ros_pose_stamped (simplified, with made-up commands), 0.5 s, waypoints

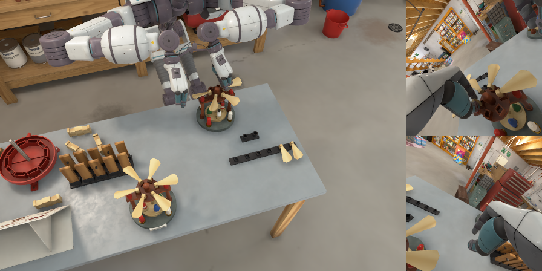R 655 -204 272, 4 -1 -100, 96 -27 4, 7, tips 21 39 154, 23 78 155, 9 54 93. L 613 23 223, 4 17 -98, -99 -10 -6, 0, tips 22 -45 153, 24 -70 155, 9 -56 79. Base. Camera 1475 -479 1299, -50 23 -83, 42 91 0
right_pose: {position: {x: 0.6549, y: -0.2041, z: 0.2719}, orientation: {x: 0.797, y: 0.603, z: 0.013, w: 0.017}}
right_gripper: {position: 0.0072}
right_thumb: {thumb_x: 0.0214, thumb_y: 0.0386, thumb_z: 0.1536}
right_index: {index_x: 0.0235, index_y: 0.0780, index_z: 0.1551}
right_middle: {middle_x: 0.0086, middle_y: 0.0544, middle_z: 0.0926}
left_pose: {position: {x: 0.6130, y: 0.0230, z: 0.2228}, orientation: {x: -0.741, y: 0.665, z: 0.041, w: 0.078}}
left_gripper: {position: 0.0000}
left_thumb: {thumb_x: 0.0216, thumb_y: -0.0452, thumb_z: 0.1526}
left_index: {index_x: 0.0243, index_y: -0.0704, index_z: 0.1548}
left_middle: {middle_x: 0.0090, middle_y: -0.0561, middle_z: 0.0786}
base: {forward: 0.0000, left: 0.0000, turn_left: 0.000}

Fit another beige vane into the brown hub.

right_pose: {position: {x: 0.6548, y: -0.2040, z: 0.2720}, orientation: {x: 0.797, y: 0.603, z: 0.013, w: 0.018}}
right_gripper: {position: 0.0068}
right_thumb: {thumb_x: 0.0216, thumb_y: 0.0387, thumb_z: 0.1536}
right_index: {index_x: 0.0230, index_y: 0.0785, index_z: 0.1544}
right_middle: {middle_x: 0.0086, middle_y: 0.0544, middle_z: 0.0928}
left_pose: {position: {x: 0.6129, y: 0.0234, z: 0.2026}, orientation: {x: -0.741, y: 0.666, z: 0.040, w: 0.078}}
left_thumb: {thumb_x: 0.0280, thumb_y: -0.0774, thumb_z: 0.1385}
left_index: {index_x: 0.0310, index_y: -0.0366, index_z: 0.1381}
left_middle: {middle_x: 0.0090, middle_y: -0.0562, middle_z: 0.0786}
base: {forward: 0.0001, left: 0.0000, turn_left: 0.000}
